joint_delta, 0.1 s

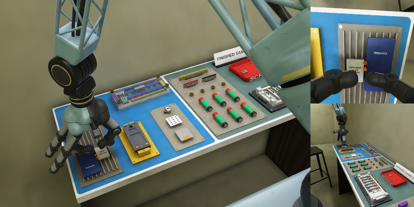R joints -16 43 10 113 -17 24 -51, 611 241 42, 1 0 -100, 0 100 0, 12, tips 0 -19 157, 30 123 159, 0 17 160, -30 125 157. Torso joints 549. Base. Camera -24 287 670, 73 -28 -62, -40 -91 -7

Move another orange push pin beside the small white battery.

R534478503536494487479500t500500500i500503497m500500499r500500500 B500500500
